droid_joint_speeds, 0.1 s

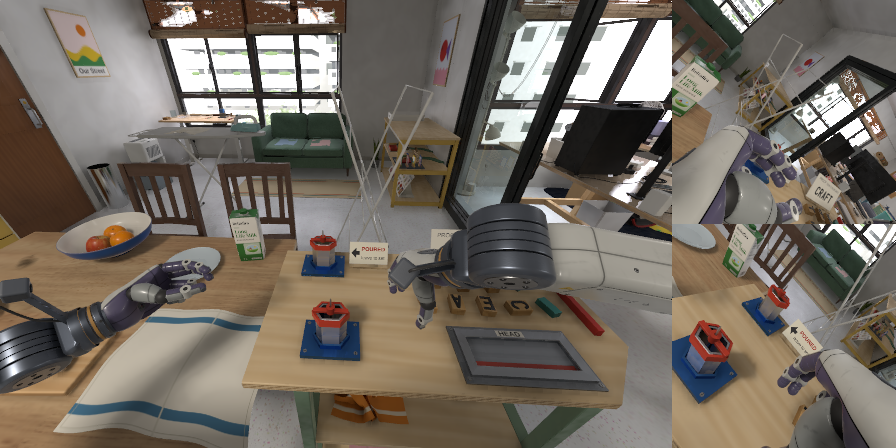R joints 96 48 -79 133 -110 83 -114, 441 -102 1026, 0 0 -100, 94 34 0, 63, tips 15 8 124, 24 86 126, 6 86 125, -10 40 66, -22 39 60. L joints 55 100 -79 126 46 27 122, 443 267 1053, 17 -98 0, -98 -17 0, 18, tips 15 -31 125, 24 -63 125, 6 -64 125, -10 -40 66, -22 -40 59. Torso joints 638. Camera 139 6 1372, 85 6 -53, 7 -100 0

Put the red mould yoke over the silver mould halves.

[0.00, 0.07, 0.02, 0.01, 0.06, -0.01, -0.08, 0.35, 0.000, 0.000, 0.000, 0.000, 0.000, 0.000, 0.000, 0.000, 0.000, 0.000, 0.000, 0.000, 0.000, 0.000, 0.000, 0.00, 0.00, 0.00, -0.01, -0.01, 0.00, 0.01, 0.82, 0.000, 0.000, 0.000, 0.000, 0.000, 0.000, 0.000, 0.000, 0.000, 0.000, 0.000, 0.000, 0.000, 0.000, 0.000, 0.000]
